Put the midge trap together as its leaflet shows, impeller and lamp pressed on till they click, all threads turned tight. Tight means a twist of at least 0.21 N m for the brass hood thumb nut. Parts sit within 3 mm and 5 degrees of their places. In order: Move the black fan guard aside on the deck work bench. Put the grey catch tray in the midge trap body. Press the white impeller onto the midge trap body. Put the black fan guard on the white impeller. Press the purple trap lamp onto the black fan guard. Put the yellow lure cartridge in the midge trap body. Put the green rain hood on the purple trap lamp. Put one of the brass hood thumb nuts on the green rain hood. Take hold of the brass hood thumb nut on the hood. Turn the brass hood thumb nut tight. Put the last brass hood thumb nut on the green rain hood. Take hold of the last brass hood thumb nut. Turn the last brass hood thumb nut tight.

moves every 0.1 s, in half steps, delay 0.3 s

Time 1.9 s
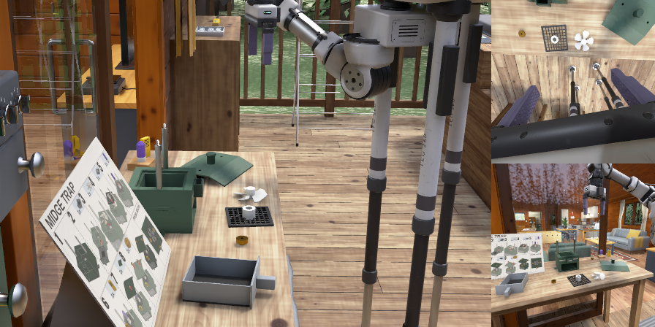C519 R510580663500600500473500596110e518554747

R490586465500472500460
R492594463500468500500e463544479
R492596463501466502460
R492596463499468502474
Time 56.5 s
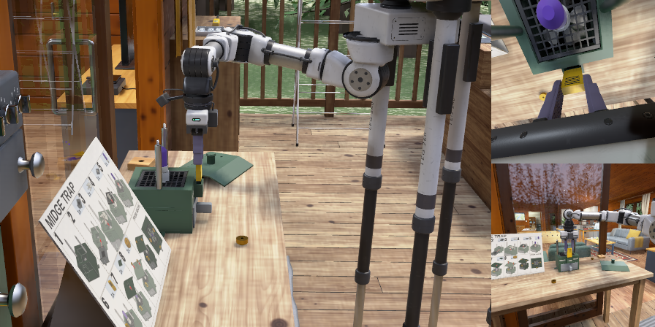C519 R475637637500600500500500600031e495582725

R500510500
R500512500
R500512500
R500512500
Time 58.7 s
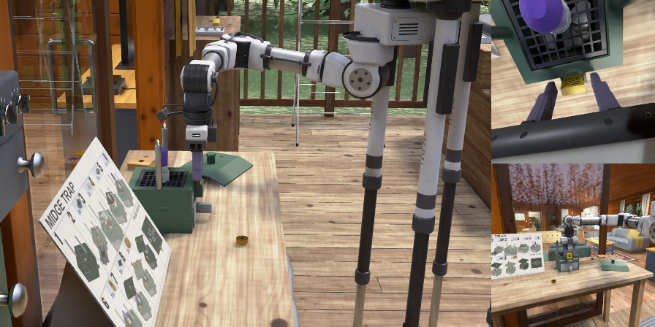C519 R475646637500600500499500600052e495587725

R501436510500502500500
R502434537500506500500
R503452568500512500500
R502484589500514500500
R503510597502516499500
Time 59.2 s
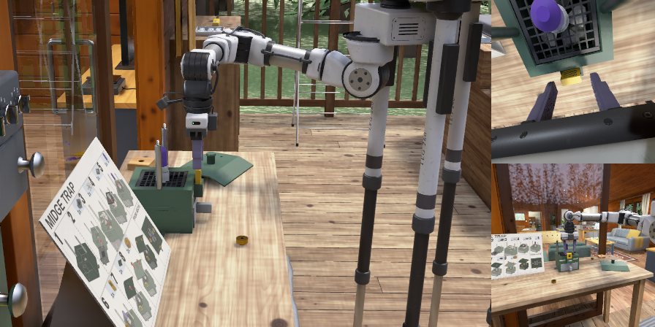C519 R475636640500600500501500600052e497581728

R501524599502518499500
R501528599500518500500
R504528601499516498500
R504526601502516499500
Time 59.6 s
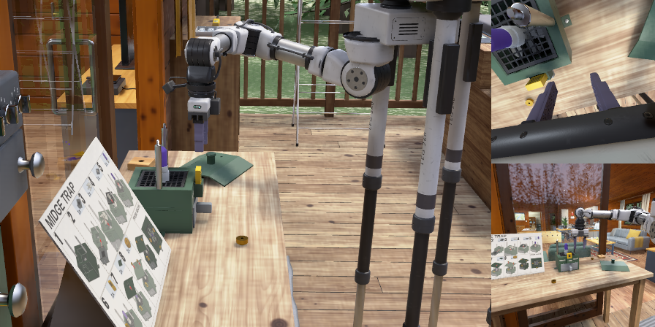C519 R476636661500600500513500599052e505581746

R501524599502518499500
R501526599500518500500
R504526601500516500500
R504526601502516499500
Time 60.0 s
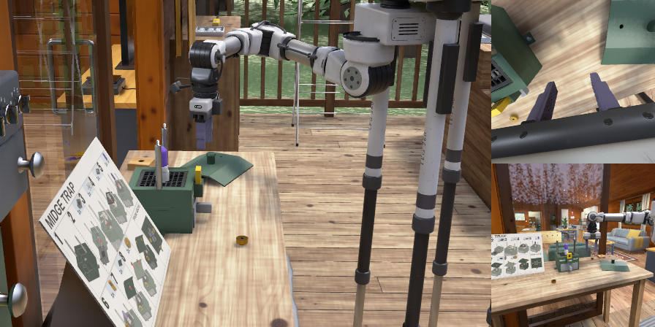C519 R476641683500600500526500597052e518585763

R503526599502518499500
R503526599500518500500
R502530593500516500500
R501534583500514500500
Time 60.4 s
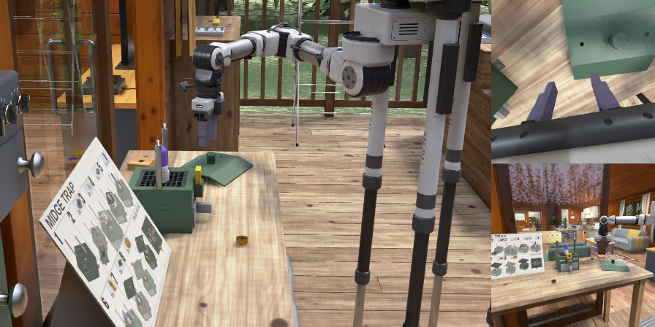C519 R477647704500600500538500592052e534588775

R502542558502510499500
R501542533e517526508
R500526515500502500500
R499508504
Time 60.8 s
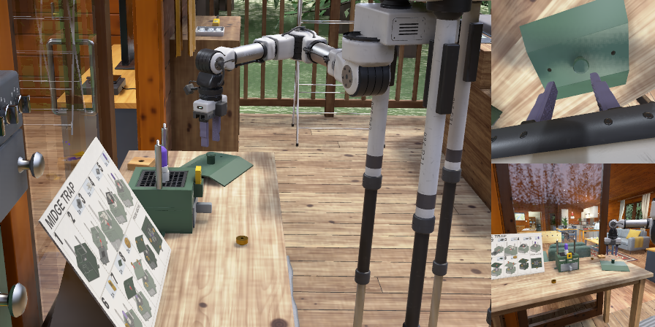C519 R478655722500600500547500588052e546592781

hold
hold
hold
hold
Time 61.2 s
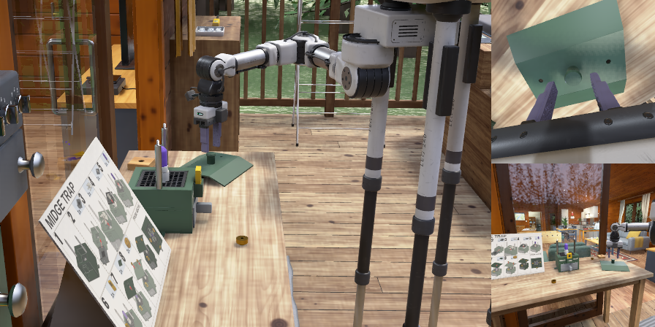C519 R478658724500600500548500588052e547595782

R500518500
R499534502
R498536501
R498528501
R500518500
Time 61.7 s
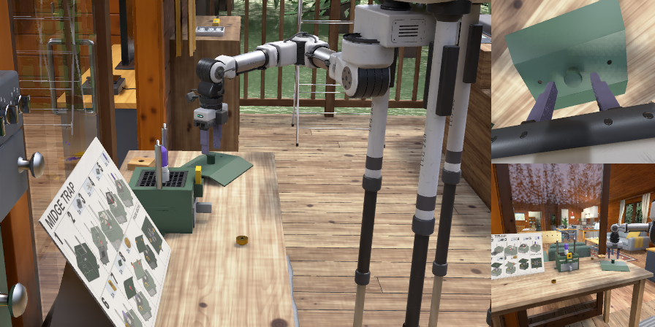C519 R478662724500600500548500588052e547597782

R500506500
hold
R500500500500500500460
R500500500500500500460
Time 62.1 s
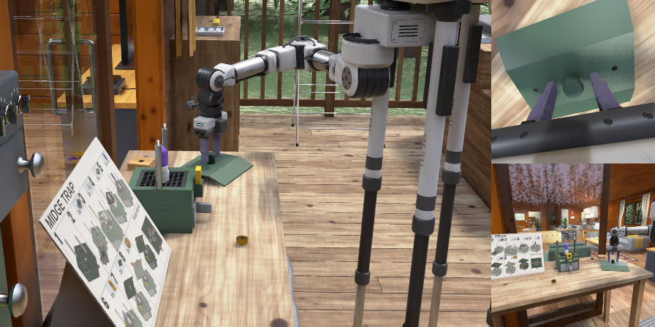C519 R478666724500600500548500588052e546599782

R500500500500500500460
hold
R500500500500500500460
R500500500500500500468
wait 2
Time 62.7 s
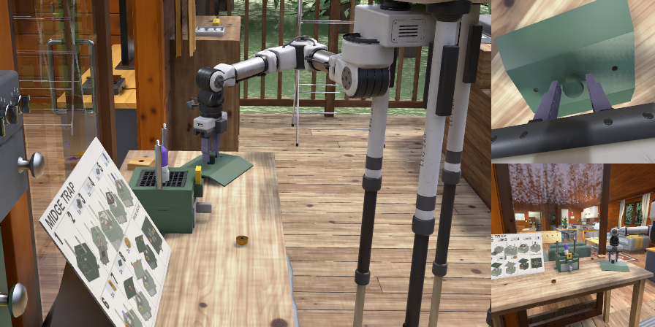C519 R478666724500600500548500588029e546599782

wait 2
R500468500
R501434498
R500408492
R496400485500498500500
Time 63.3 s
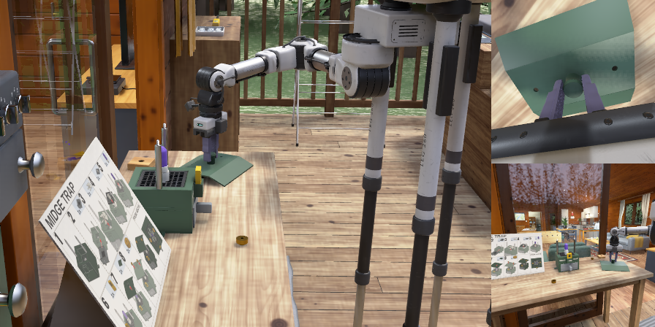C519 R478664724500600500548500588028e546597782

R492400473500496500500
R490404459500494500500
R487410446500492500500
R482418437500490500500
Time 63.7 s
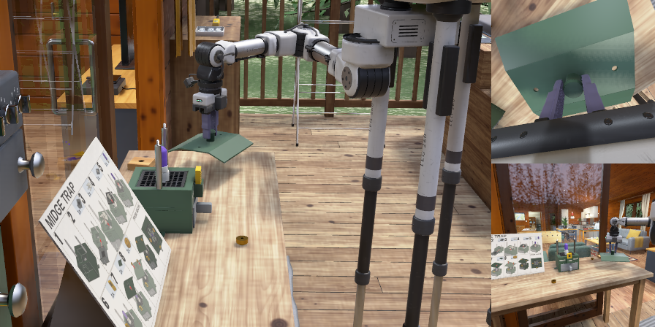C519 R477643720500600500547500588028e544586780

R479430427500488500500
R477440419500488500500
R477448413500488500500
R476454409500488500500
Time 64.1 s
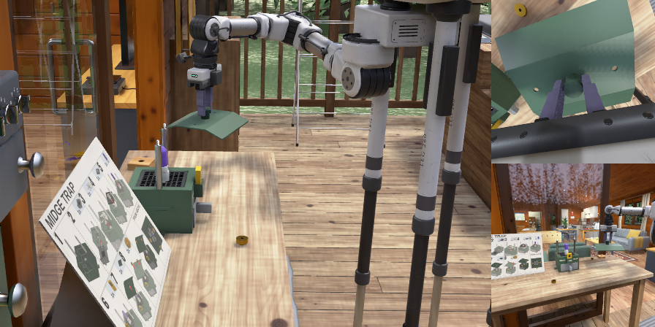C519 R473625707500600500540500591028e534577773

R476456407500486500500
R476456407500486500500
R476456407500486500500
R476456407499486502500
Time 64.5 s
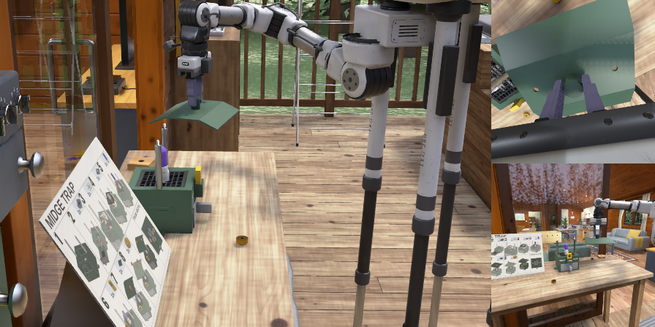C519 R467614688500600501532499595028e520570759

R474458408499486502500
R474458408500488500500
R475464405500486500500
R475470405499486502500
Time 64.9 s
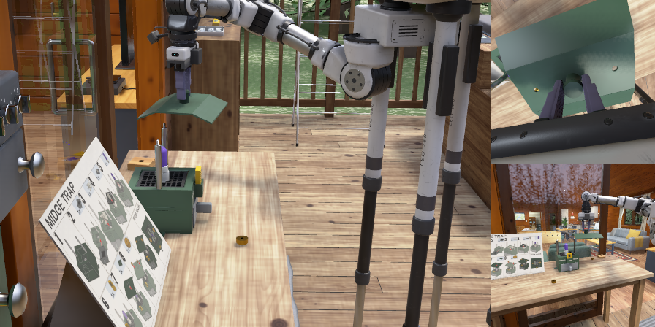C519 R462605667500600500521500598028e508565742

R477486413499488502500
R480506422500490500500
R483532438500490500500
R486554458
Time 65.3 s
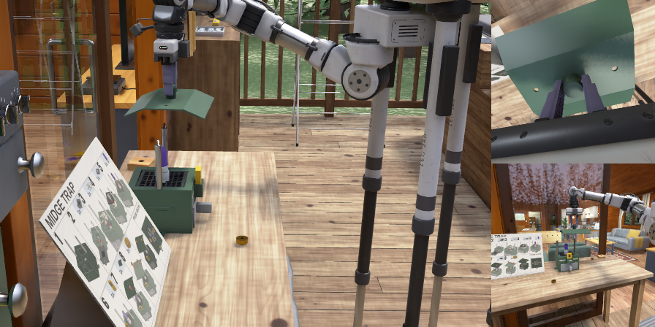C519 R456599647500600501512499599028e501562722

R492558479
R498552492498498501500
R499530498
R500510500
